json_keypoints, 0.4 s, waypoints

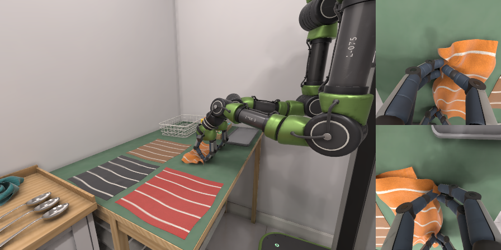R 463 -84 797, 2 0 -100, -100 -5 -2, 0, tips 0 -10 144, 12 8 143, -12 3 147. L 468 71 797, 2 0 -100, 100 -7 2, 0, tips 0 16 143, 12 2 145, -12 -2 142. Base. Camera 209 728 1127, 45 -86 -25, -89 -45 -4
{"right": {"points": [460.8, -83.7, 917.2, 473.1, -83.3, 797.4, 453.1, -84.4, 797.1], "thumb": [0.0, -10.0, 144.3], "index": [11.5, 7.5, 142.7], "middle": [-11.5, 2.6, 146.8]}, "left": {"points": [466.2, 70.5, 916.5, 478.4, 70.2, 796.7, 458.5, 71.5, 796.4], "thumb": [0.0, 15.5, 142.9], "index": [11.5, 2.1, 145.2], "middle": [-11.5, -2.0, 142.1]}, "base": [0.0, 0.0, 0.000]}

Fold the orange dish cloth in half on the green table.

{"right": {"points": [474.3, -84.0, 935.9, 486.2, -83.5, 816.1, 466.3, -84.3, 815.8], "thumb": [0.0, 8.7, 134.8], "index": [11.5, 4.6, 141.6], "middle": [-11.5, -16.6, 137.5]}, "left": {"points": [479.8, 70.6, 934.7, 491.1, 70.2, 814.9, 471.1, 71.6, 814.6], "thumb": [0.0, 1.0, 136.5], "index": [11.5, 16.3, 138.1], "middle": [-11.5, 3.1, 139.6]}, "base": [0.0, -0.1, 0.000]}
